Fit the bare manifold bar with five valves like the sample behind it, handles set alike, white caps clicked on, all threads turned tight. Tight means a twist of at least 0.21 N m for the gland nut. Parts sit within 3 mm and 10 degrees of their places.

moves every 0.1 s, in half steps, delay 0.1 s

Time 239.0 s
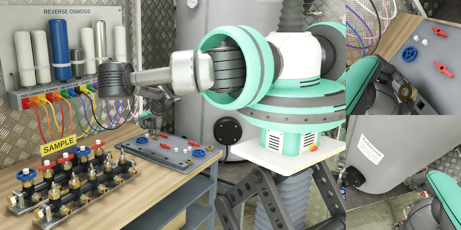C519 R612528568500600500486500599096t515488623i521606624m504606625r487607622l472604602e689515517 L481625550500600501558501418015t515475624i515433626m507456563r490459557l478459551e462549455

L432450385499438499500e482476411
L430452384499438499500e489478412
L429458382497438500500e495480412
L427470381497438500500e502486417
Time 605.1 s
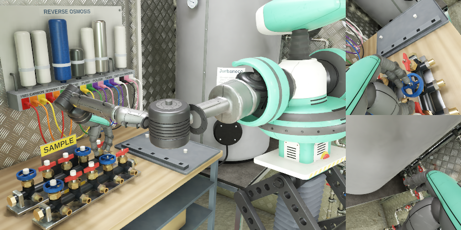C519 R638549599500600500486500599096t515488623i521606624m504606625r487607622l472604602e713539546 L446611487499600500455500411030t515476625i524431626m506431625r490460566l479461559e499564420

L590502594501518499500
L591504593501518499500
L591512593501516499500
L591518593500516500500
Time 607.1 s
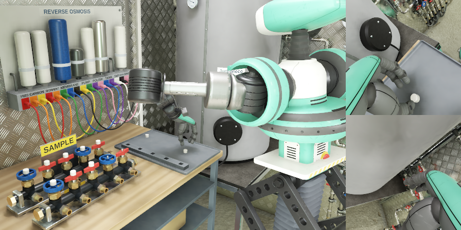C519 R637549599500600500486500599096t515488623i521606624m504606625r487607622l472604602e713539546 L516636560500600500420500440030t515476625i524431626m506431625r490460566l479461559e481556472

L497514503
L494528506
L493536504
L497534503
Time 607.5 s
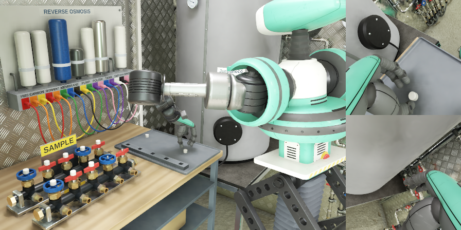C519 R638549599500600500486500599096t515488623i521606624m504606625r487607622l472604602e713539546 L515640560500600500420500440030t515476625i524431626m506431625r490460566l479461559e481557472

L500530500
L501524499
L499514499
hold
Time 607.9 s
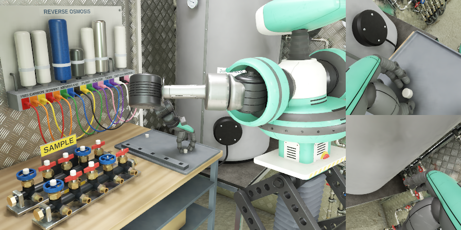C519 R638549599500600500486500599096t515488623i521606624m504606625r487607622l472604602e713539546 L515645561500600500420500440030t515476625i524431626m506431625r490460566l479461559e481560474

hold
L500504500
Lt500497500i500503500m500502500
L500500500t500494500i500505500m500505500
L500498500i500506500
L500498500t500494500i500506500m500505500
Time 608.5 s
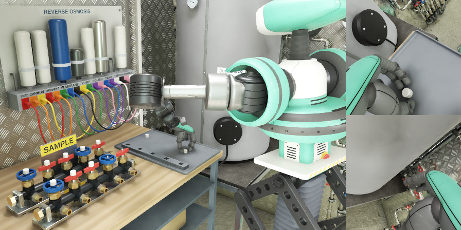C519 R638549599500600500486500599096t515488623i521606624m504606625r487607622l472604602e713539546 L515645560500600500420500440024t515473625i524435626m506434625r490460566l479461559e481561474

Lt500495500i500506500m500505500
Lt500495500i500506500m500505500
Lt500495500i500506500m500505500
Lt500499500i500501500m500505500
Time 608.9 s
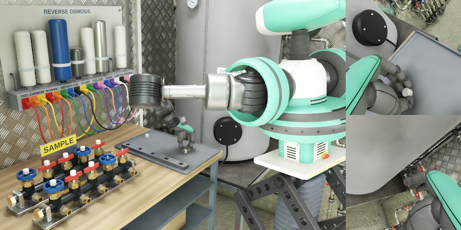C519 R638549599500600500486500599096t515488623i521606624m504606625r487607622l472604602e713539546 L515645561500600500420500440012t515467625i524441626m506440625r490460566l479461559e481561474

Lt501496499i499503499m500501500
Lt501491497i499504498m500502498r500499499l500500499
L500496500t501489496i499505498r500500497l500500497
L499480499t501490497m500503498l501500497e500484497
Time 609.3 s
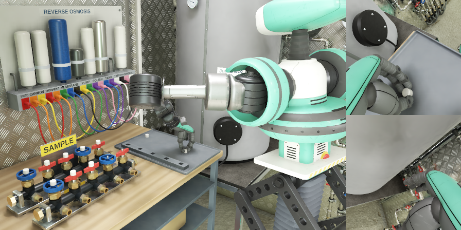C519 R638549599500600500486500599096t515488623i521606624m504606625r487607622l472604602e713539546 L515645561500600500420500440010t515466625i524442626m506440625r490460565l479461559e481561474

L493460493r500500497
L472448472500498500500t501492498m500504498r500500497l501499498
L449450446500494500500r500500497l500500498
L430446429500492500500t501491497i499506498m500505498r500500497l500500498
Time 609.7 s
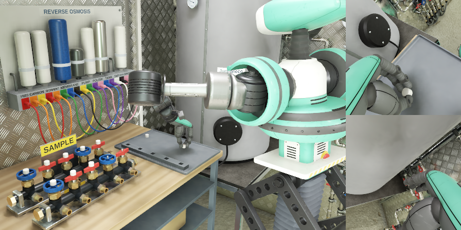C519 R638549599500600500486500599096t515488623i521606624m504606625r487607622l472604602e713539546 L511637557500600500421500439010t515466624i524442626m506440625r490460561l479460555e481557470

L420444422500492500500t501489497r500500497l500500498
L417446419499492499500t501488496l500499498
L417448416499492499500r500499498l500499498
L416452415499492499500
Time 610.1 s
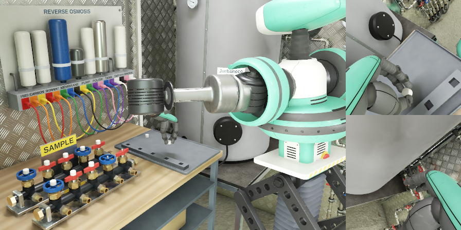C519 R637549599500600500486500599096t515488623i521606624m504606625r487607622l472604602e713539546 L496627541500600501425500434009t515465624i524442626m506440625r491460558l479460553e483557449

L413452414500492500500t501489497i498507498l500499499
L412456413499492501500m499506498r499499499
L412456413497492500500
L412458413497490500500
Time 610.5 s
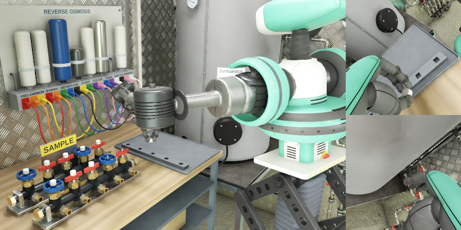C519 R638549599500600500486500599096t515488623i521606624m504606625r487607622l472604602e713539546 L478617523500600501429500430009t515465624i524442626m506441625r490459557l478459551e490559433

L410462414499490499500i499506498m500505498r500498499
L410476412500492500500e516510479
L409488410499492501500e511510489
L414496416497492500500e506506494
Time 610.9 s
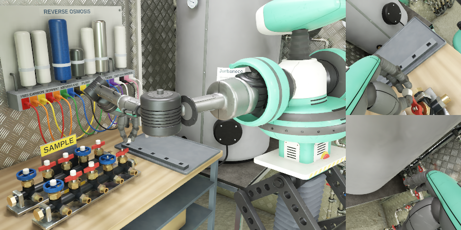C519 R638549599500600500486500599096t515488623i521606624m504606625r487607622l472604602e713539546 L460611506500600501434501425009t515466624i524443626m506441625r490457556l478459551e494560426

L426498430499492501500e500500503
L451514453e497500503
L473526476499498501500
L492522491
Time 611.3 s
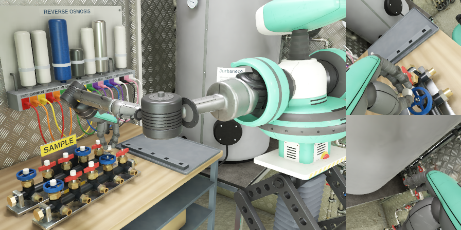C519 R637549599500600500486500599096t515488623i521606624m504606625r487607622l472604602e713539546 L448612493500600501437501422009t515466624i524443626m506441625r490457556l478459551e495561425

hold
hold
hold
L499504499
L497512500
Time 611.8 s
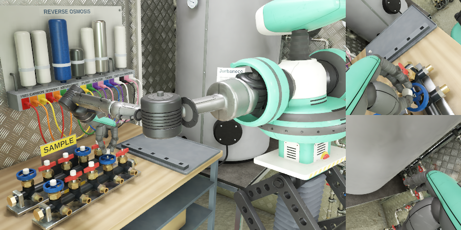C519 R638549599500600500486500599096t515488623i521606624m504606625r487607622l472604602e713539546 L447614492500600500437500422009t515466624i524443626m506441625r490457556l478459551e495562426

L497514500499500499500
L500512500
L501510499
L501510499
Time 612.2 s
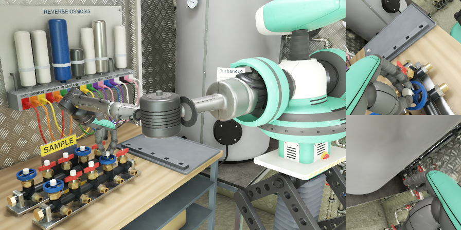C519 R637549599500600500486500599096t515488623i521606624m504606625r487607622l472604602e713539546 L447616492500600500437500422009t515466624i524443626m506441625r490457556l478459551e494561426

L500510500
L499510501
hold
hold
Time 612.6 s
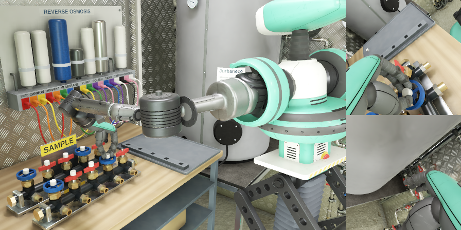C519 R638549599500600500486500599096t515488623i521606624m504606625r487607622l472604602e713539546 L447619492500600500437500422009t515466624i524443626m506441625r490457556l478459551e494561427

L500502500
hold
Lt501491497i499505498m500503498
Lt500497499i500502499m500501499
Lt500501500i500499500m500499500
Lt500501500i500498500m500499500
Lt500501500i500498500m500498500
